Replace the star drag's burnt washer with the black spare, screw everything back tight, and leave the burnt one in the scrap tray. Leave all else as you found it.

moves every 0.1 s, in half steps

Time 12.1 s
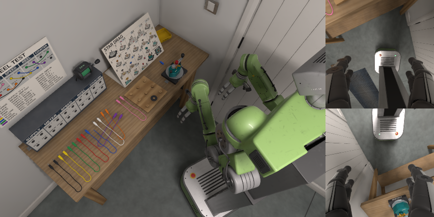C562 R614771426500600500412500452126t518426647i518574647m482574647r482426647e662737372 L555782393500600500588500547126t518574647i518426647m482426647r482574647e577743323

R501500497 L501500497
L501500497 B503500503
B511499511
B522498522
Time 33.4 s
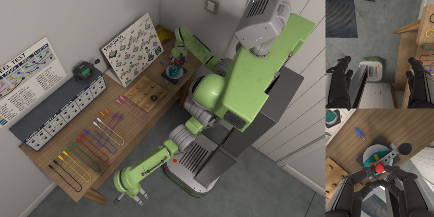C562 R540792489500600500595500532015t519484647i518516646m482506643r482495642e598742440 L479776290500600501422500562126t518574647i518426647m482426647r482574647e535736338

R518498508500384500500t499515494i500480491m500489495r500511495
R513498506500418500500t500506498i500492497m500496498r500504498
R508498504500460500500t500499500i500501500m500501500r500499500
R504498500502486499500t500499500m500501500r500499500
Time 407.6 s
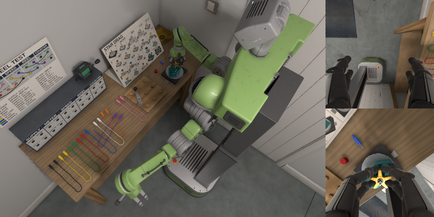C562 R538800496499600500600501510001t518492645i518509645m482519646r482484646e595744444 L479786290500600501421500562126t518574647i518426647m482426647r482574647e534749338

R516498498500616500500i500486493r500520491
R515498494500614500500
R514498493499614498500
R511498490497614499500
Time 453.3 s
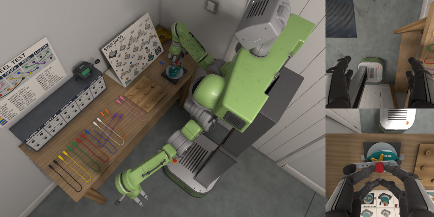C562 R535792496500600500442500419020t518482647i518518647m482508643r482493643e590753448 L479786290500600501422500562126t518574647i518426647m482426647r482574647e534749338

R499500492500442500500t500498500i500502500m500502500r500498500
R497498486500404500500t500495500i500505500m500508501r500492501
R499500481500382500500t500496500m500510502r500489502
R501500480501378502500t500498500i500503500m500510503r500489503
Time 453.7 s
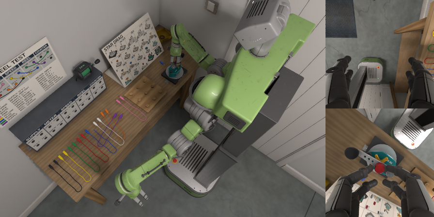C562 R534792492500600500508500400028t518478647i518522647m482515644r482485644e591751446 L479786290500600501422500562126t518574647i518426647m482426647r482574647e534749338

R506500483501378502500i500501500m500507502r500492502
R511498483500380500500i500499500m500505502
R514498486500380500500r500497501
R517500489501378502500
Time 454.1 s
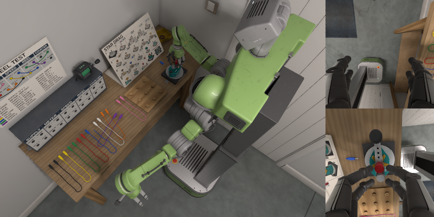C562 R536792489500600500582500443028t518478647i518522647m482521647r482479646e594747443 L479786290500600501422500562126t518574647i518426647m482426647r482574647e534749338

R519500493501378502500m500501500
R519498495502378499500
R521498499502380499500
R520500503500378500500t500503500i500497500m500497500r500503500
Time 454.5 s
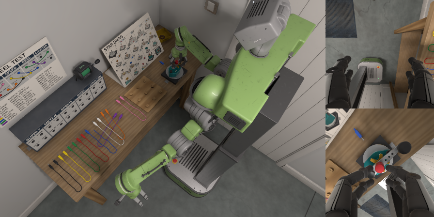C562 R539792489500600500596500527027t518478647i518522647m482522647r482478647e598743440 L479786290500600501422500562126t518574647i518426647m482426647r482574647e534749338

R520500508500378500500t500506500i500495500m500495500r500505500
R517500511500386500500m500495500r500505500
R512498508500422500500t500506500i500495500m500495500r500505500
R506498504500464500500t500502500i500499500m500499500r500501500
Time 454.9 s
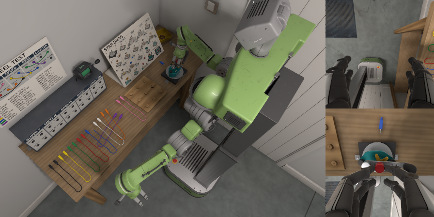C562 R542792490500600500558500582019t518483647i518518647m482516647r482484647e599740440 L479786290500600501422500562126t518574647i518426647m482426647r482574647e534749338

R503500501501494502500t500508496i500490496m500491496r500509496
R502500499501516502500t500513494i500481492m500483492r500517492
R496500495500556500500t500518492i500475488m500478489r500522489
R490498491500596500500i500476489m500484492r500516492
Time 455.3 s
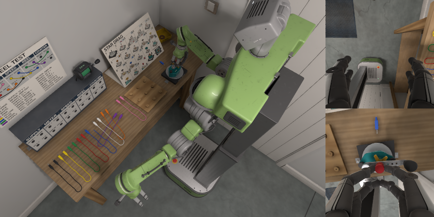C562 R541792489500600500576500565016t518485646i518516646m482506642r482494642e599741440 L479786290500600501422500562126t518574647i518426647m482426647r482574647e534749338

R486498492500618500500t500518492i500476489m500487494r500513494
R485498495498622501500
R485498499498622501500
R484498502500622500500
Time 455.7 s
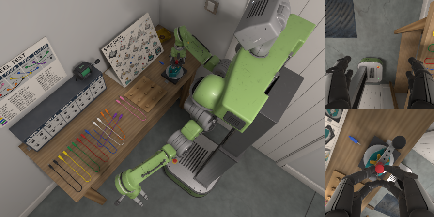C562 R537792489500600500598500482015t518485646i518516646m482505642r482494642e597745441 L479786290500600501422500562126t518574647i518426647m482426647r482574647e534749338

R485498506500622500500
R488498509500622500500
R492498512500622500500
R493498515500622500500
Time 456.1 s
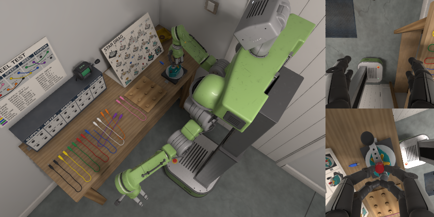C562 R535792490500600500557500418015t518485646i518516646m482505642r482494642e593749444 L479786290500600501422500562126t518574647i518426647m482426647r482574647e534749338

R497498516498622501500
R502498516498622501500
R504498518500622500500
R508498516500614500500t500514495i500482493m500490496r500510496
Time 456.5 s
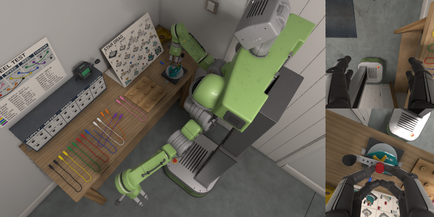C562 R534792495499600500463500407015t518485646i518516646m482505642r482494642e591752447 L479786290500600501422500562126t518574647i518426647m482426647r482574647e534749338

R508498510500578500500t500505499i500493498m500497499r500503499
R506498504500538500500t500499500i500501500m500501500r500499500
R503498501500512500500t500499500
R502500499t500498499i500501499m500502499r500498499
